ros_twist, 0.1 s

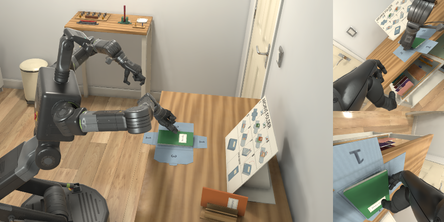R 580 -172 30, 61 -55 -57, 30 83 -48, 34, tips 14 23 125, 24 71 125, 6 72 125, -10 40 66, -21 40 59. L 455 118 153, 11 -8 -99, -81 57 -14, 35, tips 15 -12 111, 15 -81 112, 6 -44 74, -10 -40 66, -21 -39 60. Base. Camera 10 -1590 1098, 29 80 -53, 95 -32 5

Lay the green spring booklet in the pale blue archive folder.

right_twist: {linear: {x: 0.014, y: 0.042, z: -0.002}, angular: {x: 0.00, y: 0.00, z: 0.00}}
right_gripper: {position: 0.034}
right_thumb: {thumb_x: 0.000, thumb_y: 0.000, thumb_z: 0.000}
right_index: {index_x: 0.000, index_y: 0.000, index_z: 0.000}
right_middle: {middle_x: 0.000, middle_y: 0.000, middle_z: 0.000}
right_ring: {ring_x: 0.000, ring_y: 0.000, ring_z: 0.000}
right_little: {little_x: 0.000, little_y: 0.000, little_z: 0.000}
left_twist: {linear: {x: 0.000, y: 0.000, z: 0.000}, angular: {x: 0.00, y: 0.00, z: 0.00}}
left_gripper: {position: 0.035}
left_thumb: {thumb_x: 0.000, thumb_y: 0.000, thumb_z: 0.000}
left_index: {index_x: 0.000, index_y: 0.000, index_z: 0.000}
left_middle: {middle_x: 0.000, middle_y: 0.000, middle_z: 0.000}
left_ring: {ring_x: 0.000, ring_y: 0.000, ring_z: 0.000}
left_little: {little_x: 0.000, little_y: 0.000, little_z: 0.000}
cmd_vel: {linear: {x: 0.000, y: 0.000}, angular: {z: 0.00}}
